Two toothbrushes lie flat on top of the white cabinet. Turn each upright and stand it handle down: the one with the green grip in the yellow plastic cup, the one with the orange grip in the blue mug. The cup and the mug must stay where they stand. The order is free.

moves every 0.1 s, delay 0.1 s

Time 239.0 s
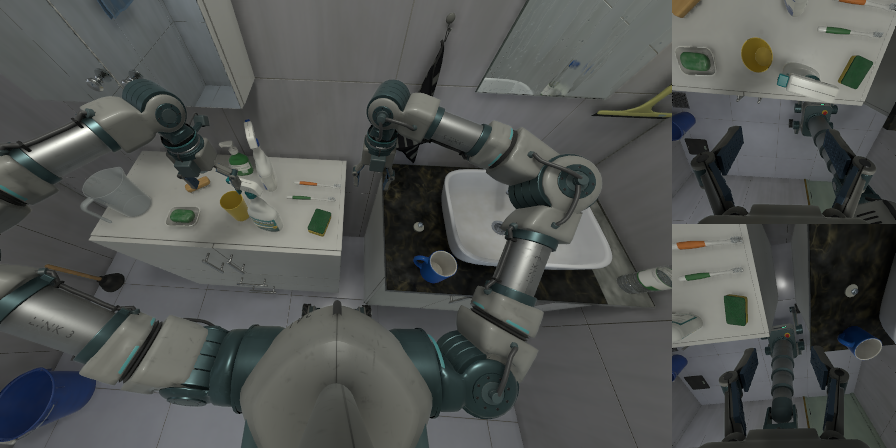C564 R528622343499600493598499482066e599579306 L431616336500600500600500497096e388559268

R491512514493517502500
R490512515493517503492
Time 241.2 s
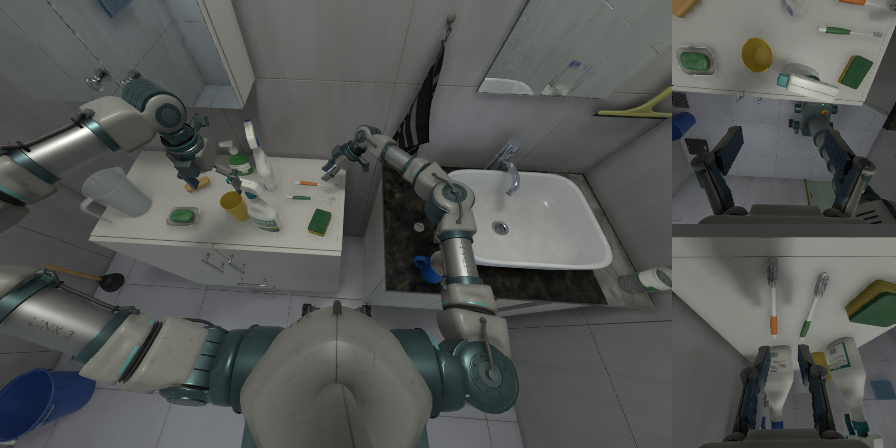C564 R495667389436577502496499400035e575616321 L431616335500600500600500497096e388558268

R493520505501506503500
R495514502501503502500
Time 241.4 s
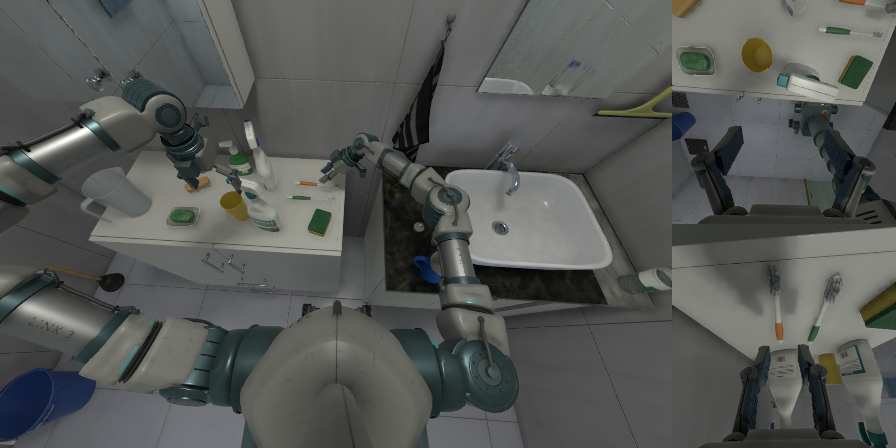C564 R493674391434575506489499401035e573621321 L431616335500600500600500497096e388558268

R498507499
R500501498
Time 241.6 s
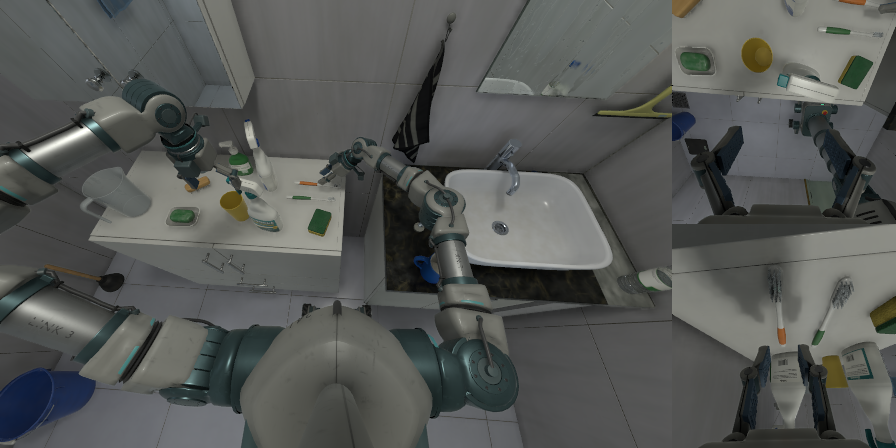C564 R492676391434575507489500401035e573622321 L431616335500600499600500497096e388558268

hold
hold
hold
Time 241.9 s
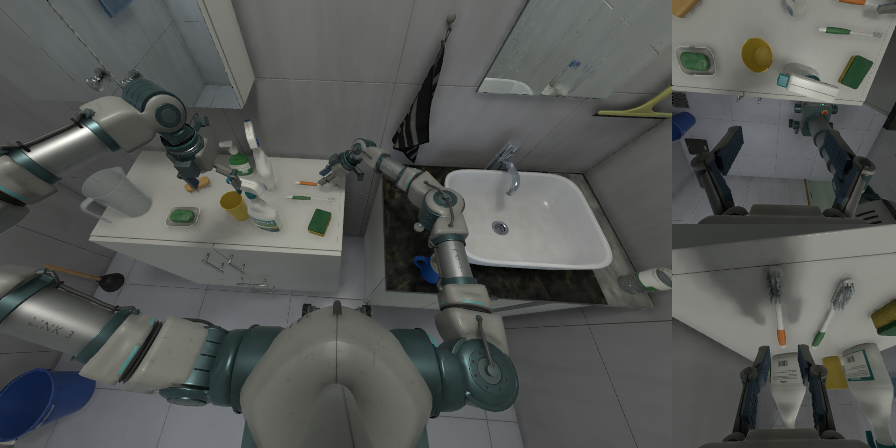C564 R492676391434575507489500401035e573622321 L431616335500600499600500497096e388558268

hold
R501497498
R502496497
hold
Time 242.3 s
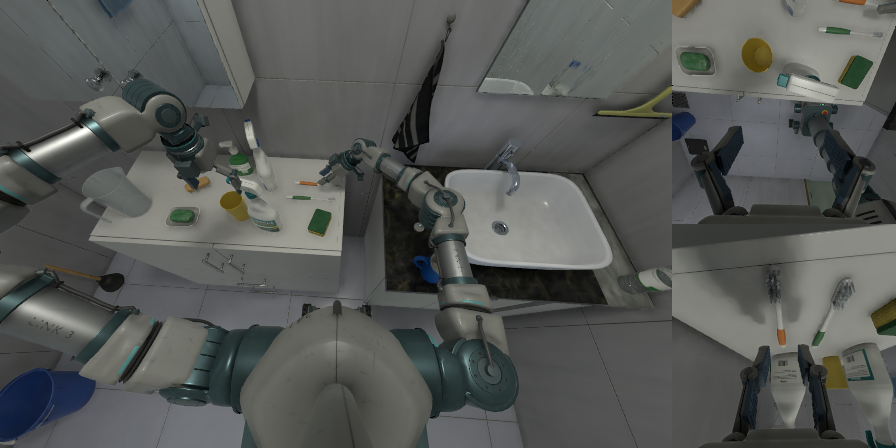C564 R492676391434575508489500401035e573622321 L431616335500600499600500497096e388558268

hold
hold
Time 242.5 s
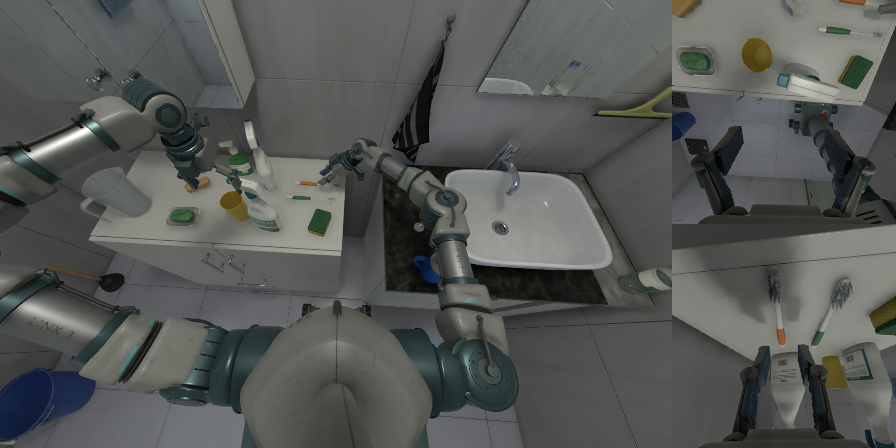C564 R492676391434575508489500401035e574622321 L431616335500600499600500497096e388558268

R500506500
R500514501
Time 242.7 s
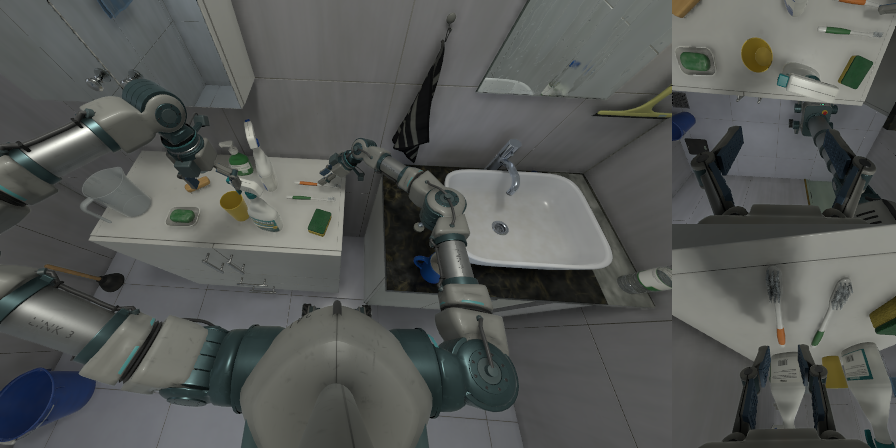C564 R492677391434575508489500401035e573623321 L431616335500600500600500497096e388558268

R500516501
R500513501
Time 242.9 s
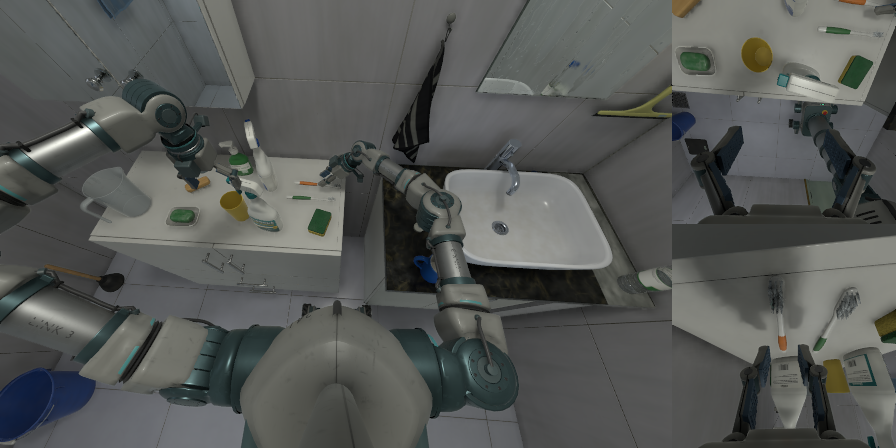C564 R492681392434575507489500401035e571625320 L431616335500600499600500497096e388558268

R501507500
hold
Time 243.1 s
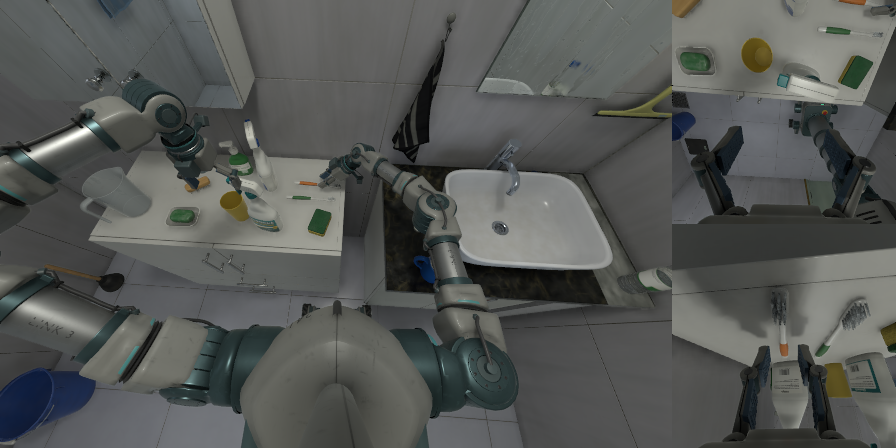C564 R492683392434574507489500401035e570627320 L431616335500600499600500497096e388558268

hold
hold
R500501498
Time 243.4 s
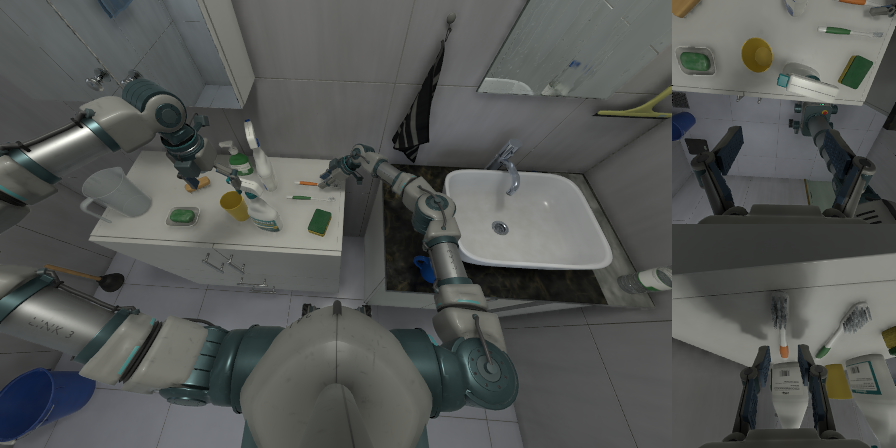C564 R492683392434574507489500401035e570627320 L431616335500600500600500497096e388558268

R500504498
R500506498
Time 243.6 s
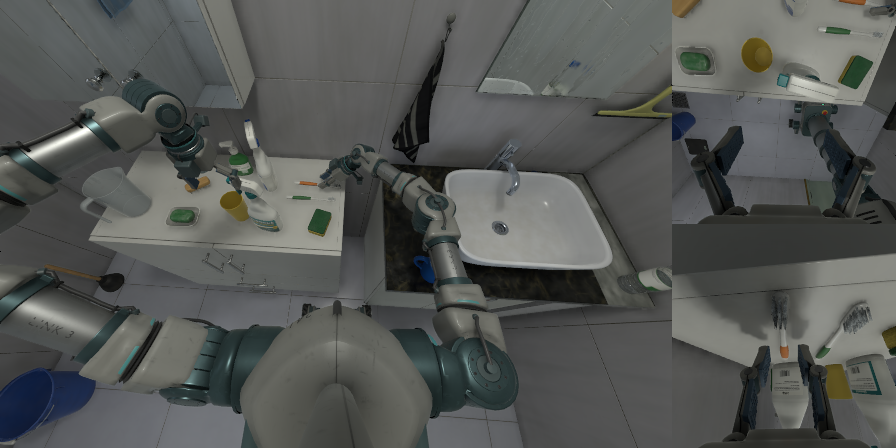C564 R492684392434575507489500401035e569628320 L431616335500600500600500497096e388558268

R501505498501500500500
R501504498
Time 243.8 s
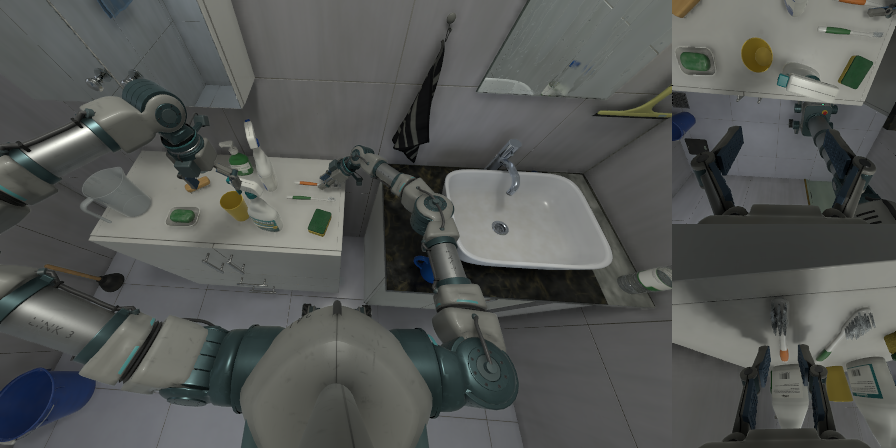C564 R491686392434574508489500401035e569629320 L431616335500600500600500497096e388558268

R501502498
hold
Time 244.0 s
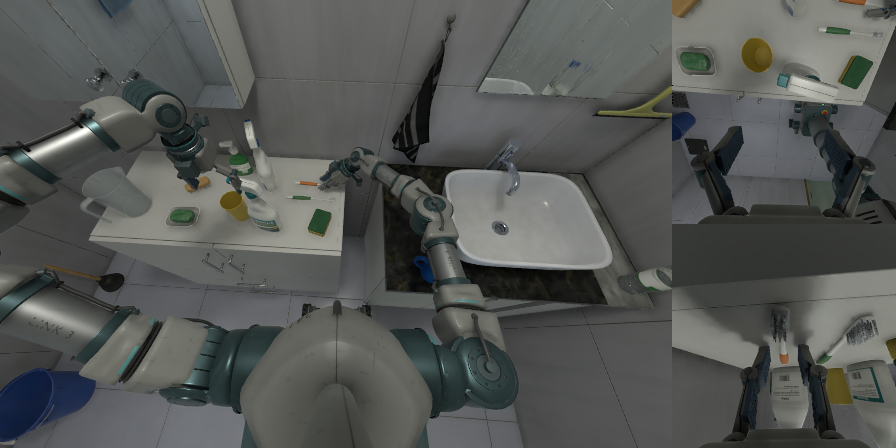C564 R492687392434575508489501401035e569629320 L431616335500600499600500497096e388558268

hold
R501499498
hold
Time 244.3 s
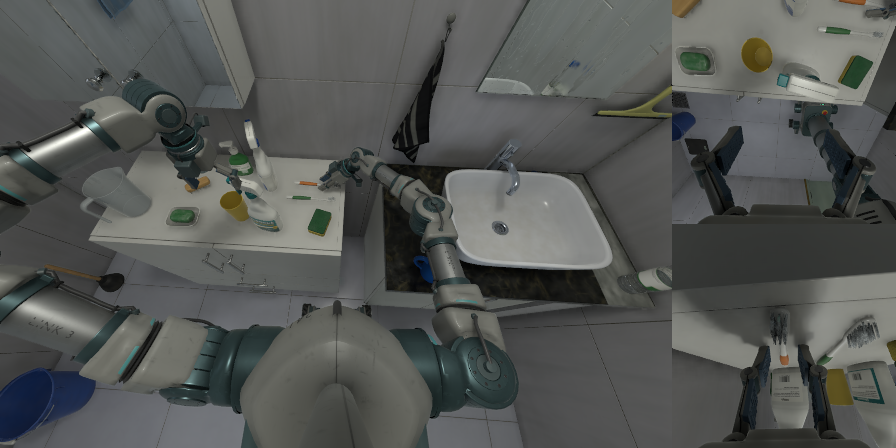C564 R491687392434574508489500401035e569629320 L431616335500600500600500497096e388558268

R501500498
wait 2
R501499498500500500485
R501498498500500500465
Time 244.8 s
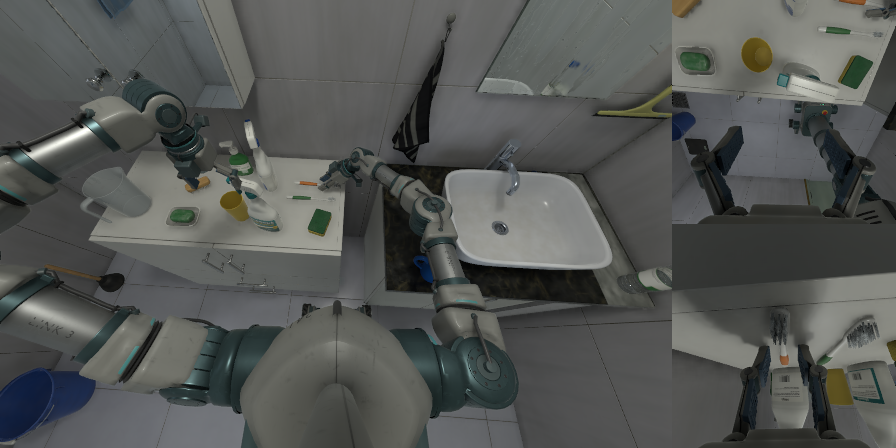C564 R491687392434574508489500401035e568629320 L431616335500600500600500497096e388558268

hold
hold
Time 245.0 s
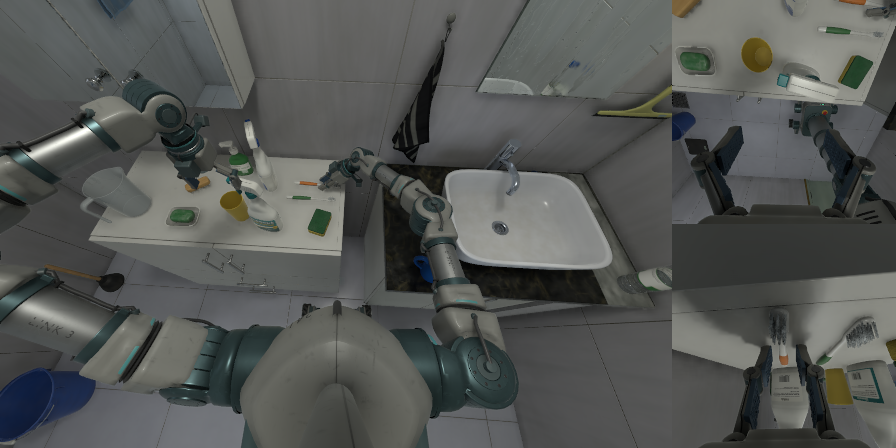C564 R491687392434574508489500401015e568629320 L431616335500600499600500497096e388558268

hold
R501497498
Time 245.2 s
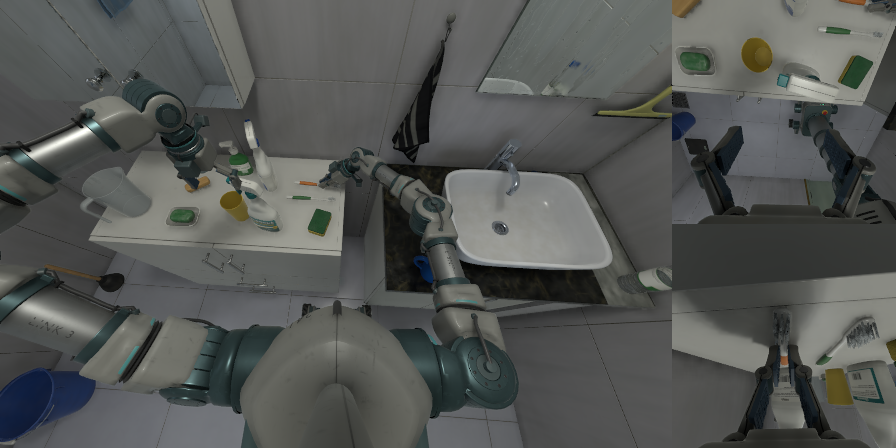C564 R491687392434574508489500401009e568629320 L431616335500600499600500497096e388558268

R501493498
R501487498
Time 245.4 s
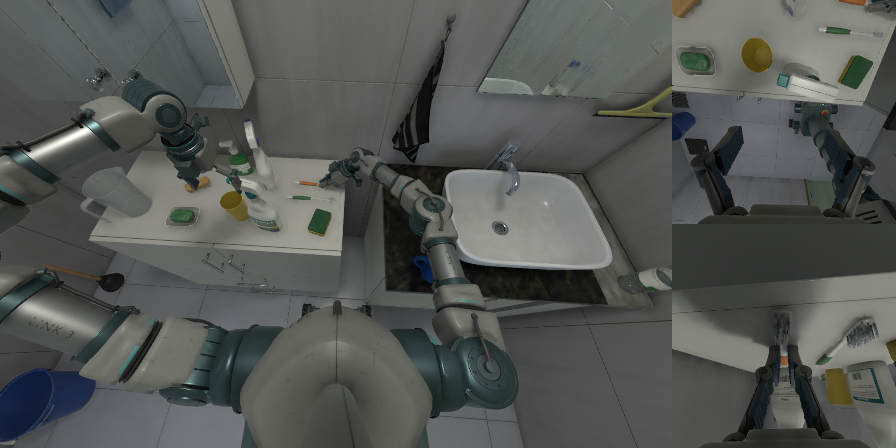C564 R491687392434574508489500401009e569629320 L431616335500600499600500497096e388558268

R501481498e499488502
R501476498
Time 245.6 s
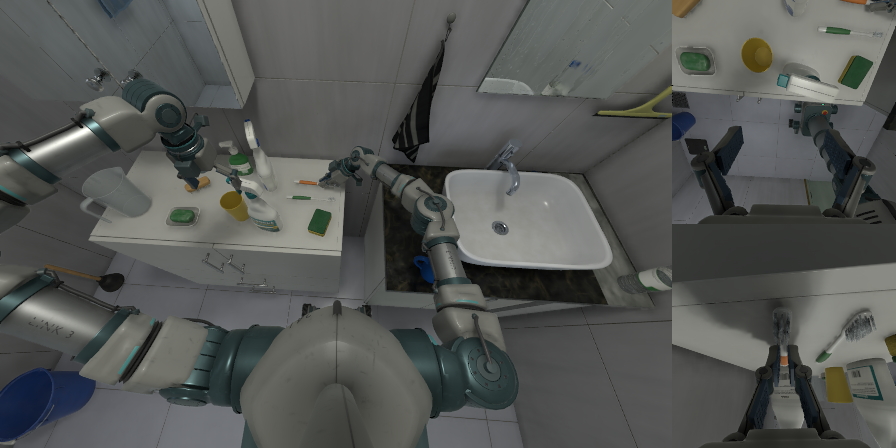C564 R491684392434575508489500401009e570626320 L431616335500600499600500497096e388558268

R501477499
R501482498
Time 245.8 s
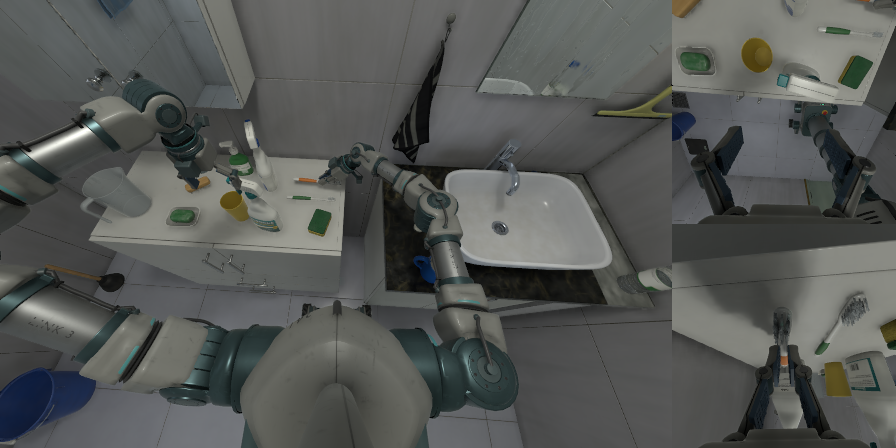C564 R491680392434575508489500401009e571624321 L431616335500600500600500497096e388558268

R501490498
hold
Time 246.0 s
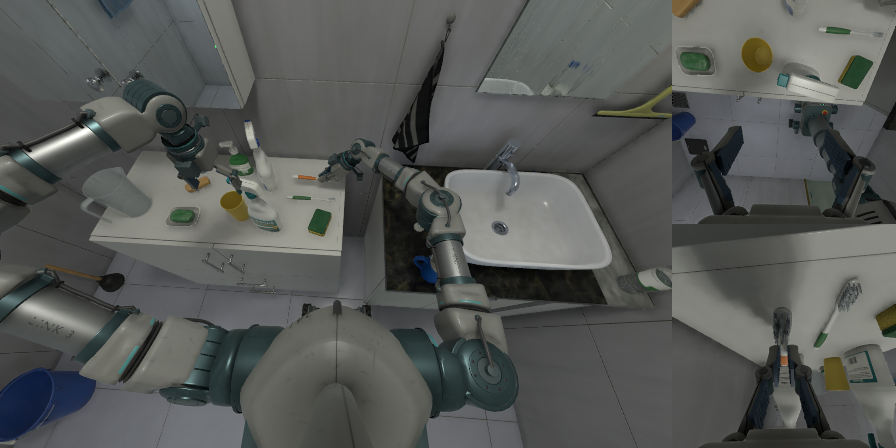C564 R491676392434575508489500401009e572622321 L431616335500600499600500497096e388559268

hold
R507494493
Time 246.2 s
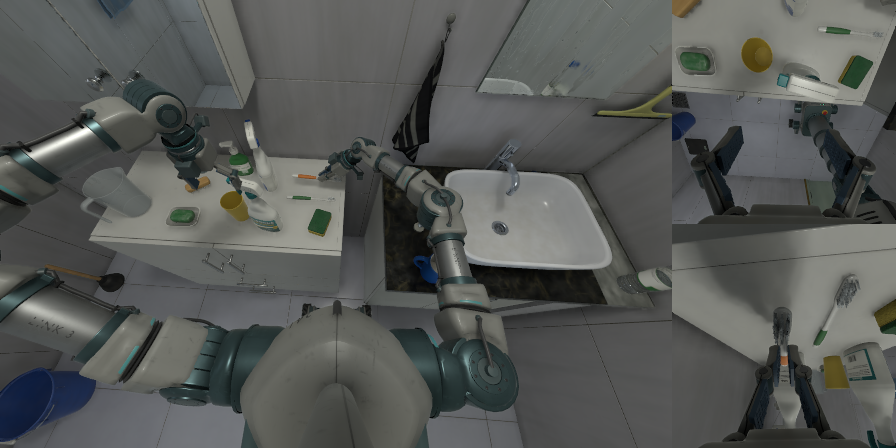C564 R491676392434575508489500401009e571622321 L431616335500600499600500497096e388558268

R515490486
R525485477500500499500 L502498498
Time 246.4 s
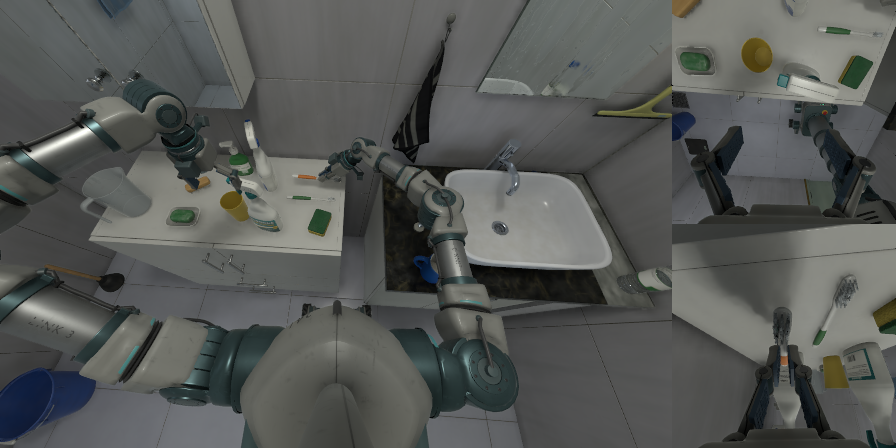C564 R493675390434575508488501401009e578620320 L431616335500600499600500497096e388558268

R531482470499499497500
R536479466499499494500
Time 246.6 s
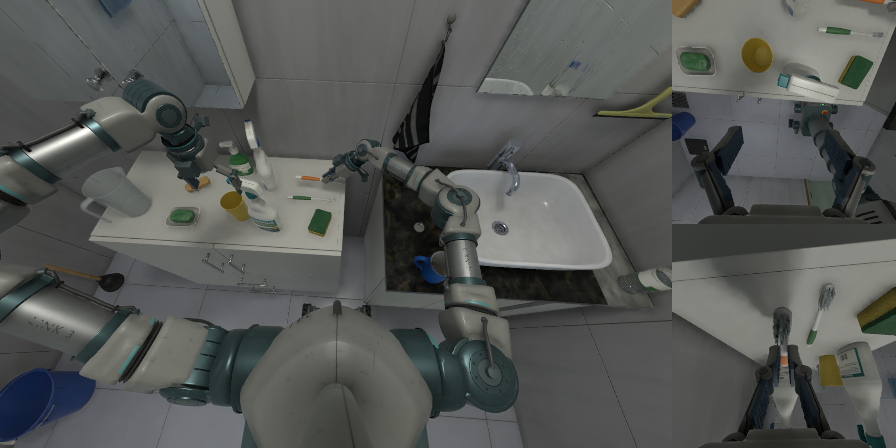C564 R497673387434575509488501401009e583618319 L431616335500600499600500497096e388558268

R538478465498500491500
R538477464497500488500
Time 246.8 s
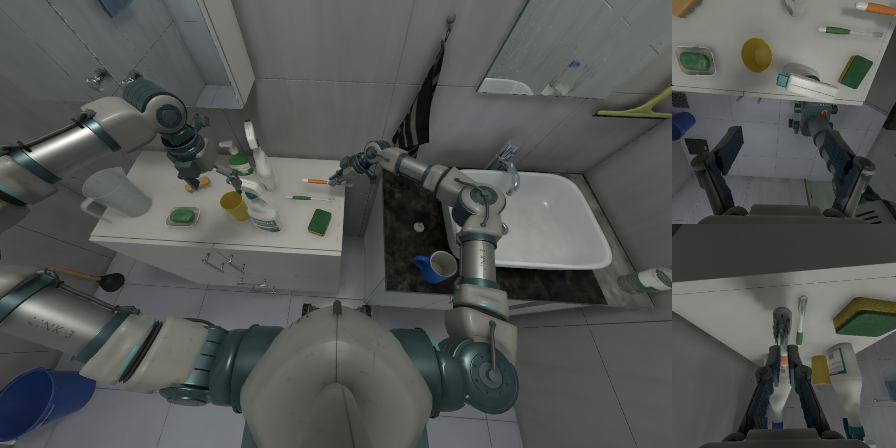C564 R507668378439579508488501401009e597608315 L431616335500600499600500497096e388558268

R538477464497500486500e524462484
R538477464497500485500
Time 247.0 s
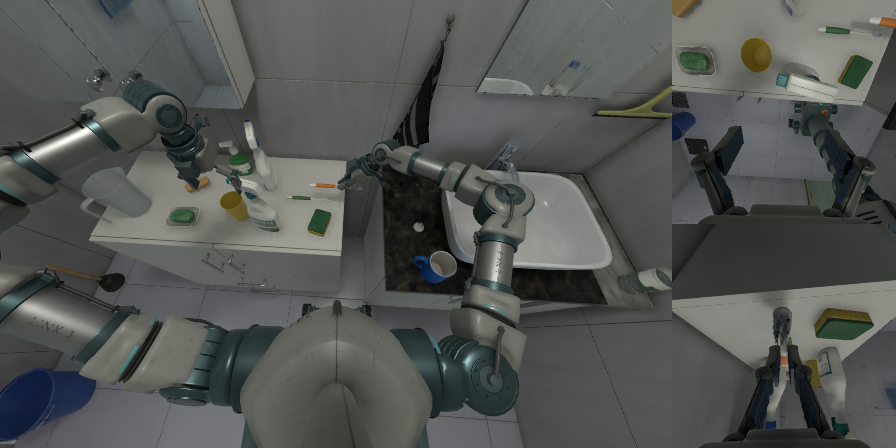C564 R514663370446584507488501401009e603600311 L431616335500600499600500497096e387559268

R538476464497500484500
R538476464497500484500
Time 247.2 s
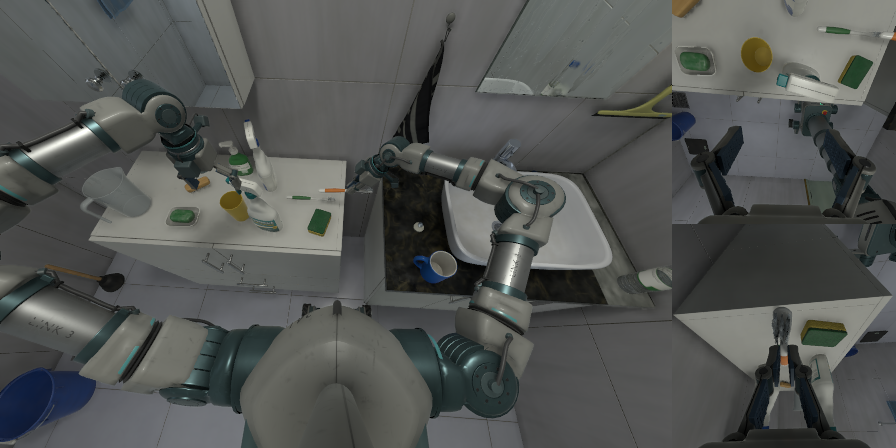C564 R523658363456590506487500401009e608592306 L431616335500600499600500497096e387559268

R537476464497500484500
R538475464496500483500
